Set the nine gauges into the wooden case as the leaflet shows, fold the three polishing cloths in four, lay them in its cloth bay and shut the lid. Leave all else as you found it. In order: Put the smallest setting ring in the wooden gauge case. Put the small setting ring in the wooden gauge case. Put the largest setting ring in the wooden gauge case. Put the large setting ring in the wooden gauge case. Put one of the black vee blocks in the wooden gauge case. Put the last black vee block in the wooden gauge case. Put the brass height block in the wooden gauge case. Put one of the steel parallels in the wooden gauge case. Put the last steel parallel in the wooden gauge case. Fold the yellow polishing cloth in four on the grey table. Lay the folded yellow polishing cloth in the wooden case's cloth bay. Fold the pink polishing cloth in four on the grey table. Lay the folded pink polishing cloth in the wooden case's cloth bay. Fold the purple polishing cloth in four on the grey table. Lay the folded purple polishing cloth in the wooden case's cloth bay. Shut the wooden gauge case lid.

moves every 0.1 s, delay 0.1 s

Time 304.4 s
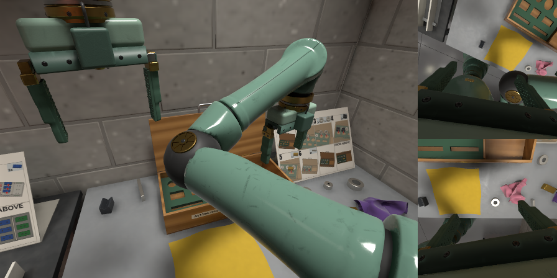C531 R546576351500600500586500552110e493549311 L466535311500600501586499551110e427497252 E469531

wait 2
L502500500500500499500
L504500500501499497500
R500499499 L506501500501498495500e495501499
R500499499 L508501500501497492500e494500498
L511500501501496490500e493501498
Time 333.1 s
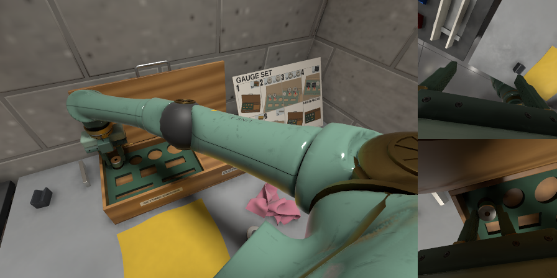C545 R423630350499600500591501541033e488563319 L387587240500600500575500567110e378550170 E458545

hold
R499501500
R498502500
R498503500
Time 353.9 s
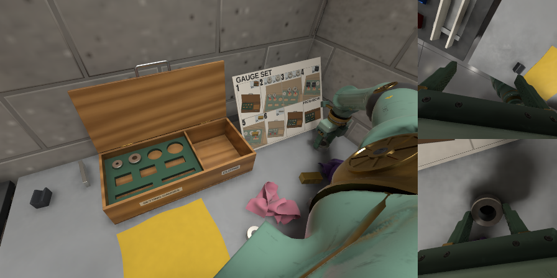C545 R614651386500600500591500541057e591560328 L387587240500600500575500567110e377550170 E458545

R498474497
R499465496
R496464495
R493467495
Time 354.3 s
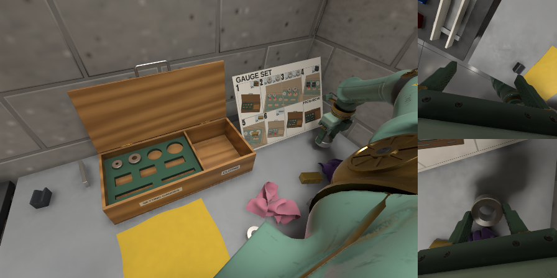C545 R613640385500600500591500541057e598547324 L387587240500600500575500567110e377550170 E458545

R488470495
R480476492
R472480490
R464485489e509487489
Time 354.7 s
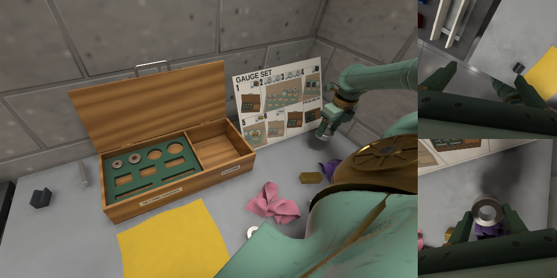C545 R605630382500600501591499541057e603538319 L387587240500600500575500567110e377550170 E458545

R460487488499500501500
R458488488
R457488487
R457488487
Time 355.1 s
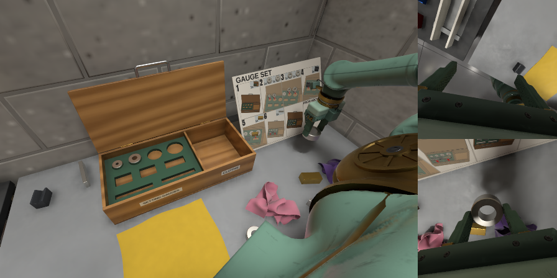C545 R588625377500600500591500541057e605534316 L387587240500600500575500567110e377550170 E458545

R457488486
R458489486
R457489487
R457489489
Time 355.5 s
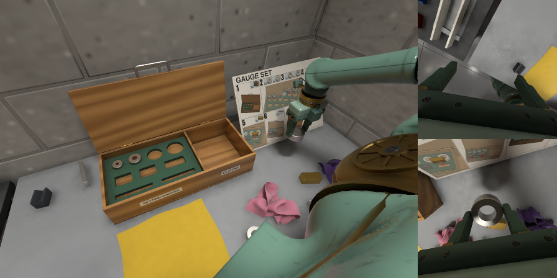C545 R570621371500600500591500541057e605533316 L387587240500600500575500567110e377550170 E458545

R455491490
R454494493
R452497496
R451499498499500501500
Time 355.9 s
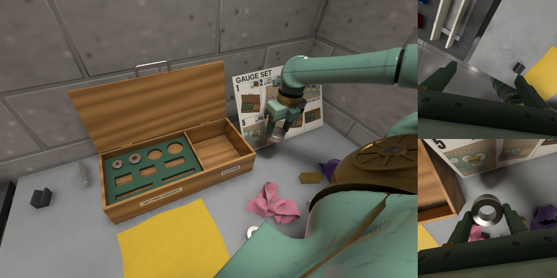C545 R551618369500600500591500541057e601539321 L387587240500600500575500567110e377550170 E458545

R450500500
R449500500
R449500500
R450500500
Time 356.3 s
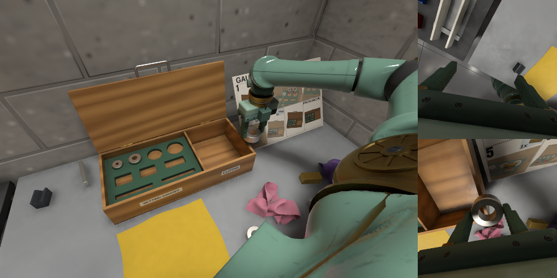C545 R530619369500600500591500541057e591551330 L387587240500600500575500567110e377550170 E458545

R449500501
R450500501e462519518
R450500500e459515517
R449500500
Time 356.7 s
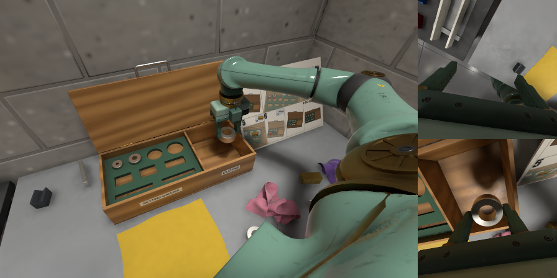C545 R509619369500600500591500541057e575559338 L387587240500600500575500567110e377549170 E458545

R449500500
R450500500
R450500500
R453500500
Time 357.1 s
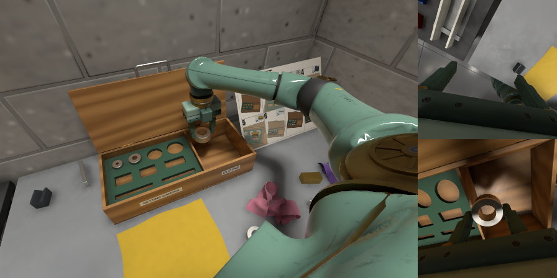C545 R488620370500600500591500541057e556564342 L387587240500600500575500567110e377549170 E458545

R457502500
R465504500500500501500
R472506499
R480508500
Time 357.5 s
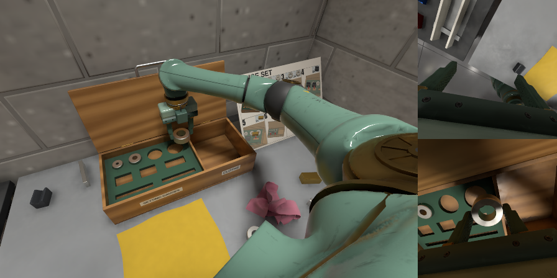C545 R473622370500600500591500541057e540566342 L388587240500600500575500567110e378549170 E458545

R486509500500500500500
R492510500
R496512500
R499512499
